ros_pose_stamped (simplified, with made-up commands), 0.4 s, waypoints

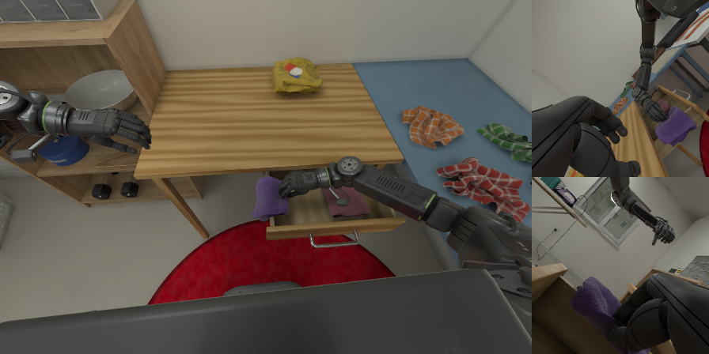R 411 -94 761, 1 56 -83, 1 83 56, 2, tips 12 30 105, 16 45 106, 3 44 106, -11 38 102, -23 40 92. L 451 245 982, 8 -43 -90, 5 90 -43, 31, tips 13 -18 104, 18 -61 105, 3 -61 105, -11 -61 102, -23 -63 91. Base. Head -6 57. Camera 122 -6 1332, 54 -5 -84, -10 -100 0
right_pose: {position: {x: 0.4114, y: -0.0939, z: 0.7611}, orientation: {x: 0.009, y: 0.956, z: 0.294, w: 0.003}}
right_gripper: {position: 0.0018}
right_thumb: {thumb_x: 0.0122, thumb_y: 0.0303, thumb_z: 0.1048}
right_index: {index_x: 0.0157, index_y: 0.0453, index_z: 0.1062}
right_middle: {middle_x: 0.0033, middle_y: 0.0441, middle_z: 0.1056}
right_ring: {ring_x: -0.0108, ring_y: 0.0382, ring_z: 0.1019}
right_little: {little_x: -0.0230, little_y: 0.0404, little_z: 0.0919}
left_pose: {position: {x: 0.4513, y: 0.2451, z: 0.9822}, orientation: {x: 0.014, y: 0.974, z: -0.222, w: 0.046}}
left_gripper: {position: 0.0306}
left_thumb: {thumb_x: 0.0127, thumb_y: -0.0178, thumb_z: 0.1044}
left_index: {index_x: 0.0176, index_y: -0.0610, index_z: 0.1050}
left_middle: {middle_x: 0.0032, middle_y: -0.0610, middle_z: 0.1055}
left_ring: {ring_x: -0.0105, ring_y: -0.0612, ring_z: 0.1022}
left_little: {little_x: -0.0234, little_y: -0.0627, little_z: 0.0915}
base: {forward: 0.0000, left: 0.0000, turn_left: 0.000}
head: {pan: -0.100, tilt: 1.000}

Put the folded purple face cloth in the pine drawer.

right_pose: {position: {x: 0.4119, y: -0.1019, z: 0.7536}, orientation: {x: 0.009, y: 0.956, z: 0.294, w: 0.003}}
right_gripper: {position: 0.0000}
right_thumb: {thumb_x: 0.0138, thumb_y: 0.0480, thumb_z: 0.0982}
right_index: {index_x: 0.0162, index_y: 0.0326, index_z: 0.1012}
right_middle: {middle_x: 0.0034, middle_y: 0.0388, middle_z: 0.1036}
right_little: {little_x: -0.0230, little_y: 0.0403, little_z: 0.0918}
left_pose: {position: {x: 0.4513, y: 0.2453, z: 0.9821}, orientation: {x: 0.014, y: 0.974, z: -0.223, w: 0.046}}
left_gripper: {position: 0.0304}
left_thumb: {thumb_x: 0.0126, thumb_y: -0.0180, thumb_z: 0.1044}
left_index: {index_x: 0.0177, index_y: -0.0609, index_z: 0.1050}
left_middle: {middle_x: 0.0032, middle_y: -0.0609, middle_z: 0.1055}
left_ring: {ring_x: -0.0105, ring_y: -0.0607, ring_z: 0.1022}
base: {forward: -0.0002, left: 0.0000, turn_left: 0.000}
head: {pan: -0.100, tilt: 0.998}
